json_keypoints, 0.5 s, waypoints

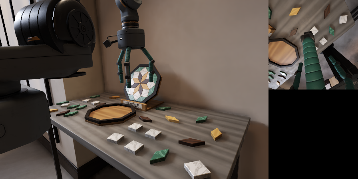R 484 13 216, 0 0 -100, 0 -100 0, 128. Base. Camera 70 -389 317, 70 68 -21, 69 -72 -6
{"arm": {"points": [483.7, 12.7, 335.6, 483.7, 86.7, 215.6, 483.5, -61.3, 215.6]}, "base": [0.0, 0.0, 0.000]}

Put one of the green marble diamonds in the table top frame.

{"arm": {"points": [483.3, 12.6, 300.3, 483.4, 86.6, 180.3, 483.3, -61.4, 180.2]}}
